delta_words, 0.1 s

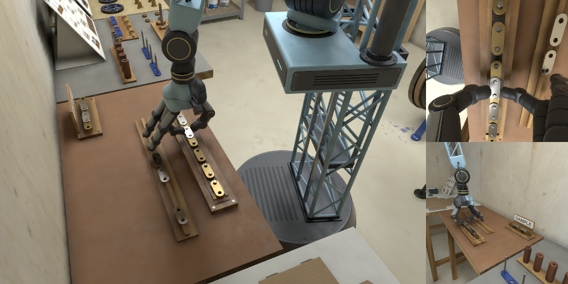R -78 629 735, 0 100 0, -93 0 -37, 16, tips 0 -23 158, 30 112 167, 0 17 160, -30 112 167. Camera 672, 0 67 74, 100 1 0

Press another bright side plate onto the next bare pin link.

R left 13 up 15 near 16 open 9t500496500i500507494m500506500r500507494
